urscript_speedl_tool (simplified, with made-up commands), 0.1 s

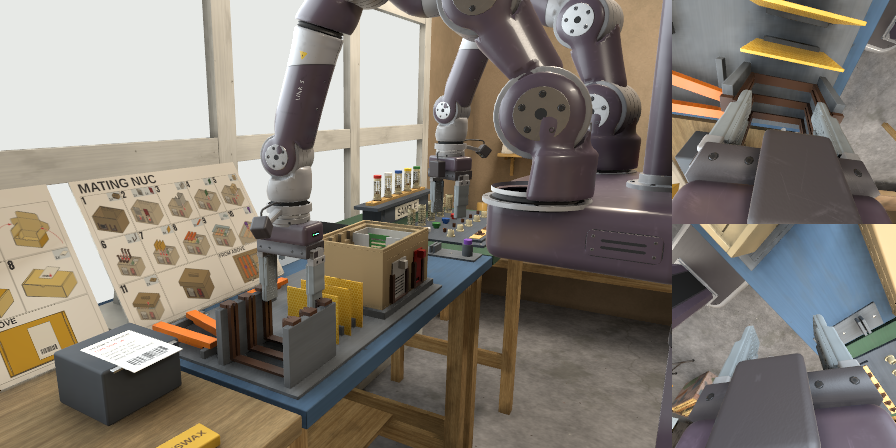R 256 224 1167, 0 100 0, -47 0 88, 70. L -72 287 777, 0 100 0, 85 0 -53, 78. Base. Camera 379, 0 21 98, 100 1 0

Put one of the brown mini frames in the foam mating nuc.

right: speedl(in_tool([0.000, 0.000, 0.000, 0.00, 0.00, 0.00]), a=5)
right: rq_move(64)
left: speedl(in_tool([-0.002, 0.004, -0.021, 0.00, 0.00, 0.00]), a=5)
left: rq_move(22)
set_base([0.000, 0.000, 0.00])
